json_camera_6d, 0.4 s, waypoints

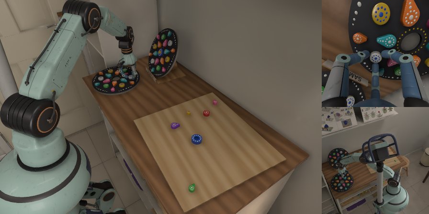R -172 -181 1271, 5 75 66, -59 -51 62, 32, tips 0 -24 146, 21 12 146, -20 12 146. Base. Camera 721, -5 -75 -66
{"arm": {"position": [-0.172, -0.181, 1.271], "rotation": [-0.804, 0.421, -0.421, -0.593, -0.509, 0.624], "gripper": 0.032, "thumb": [0.000, -0.024, 0.146], "index": [0.021, 0.012, 0.146], "middle": [-0.020, 0.012, 0.146]}, "base": [0.000, 0.000, 0.000]}

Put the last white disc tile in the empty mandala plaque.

{"arm": {"position": [-0.173, -0.184, 1.268], "rotation": [-0.799, 0.425, -0.425, -0.599, -0.504, 0.622], "gripper": 0.041, "thumb": [0.000, -0.028, 0.146], "index": [0.021, 0.012, 0.145], "middle": [-0.021, 0.012, 0.145]}, "base": [0.000, -0.001, 0.000]}
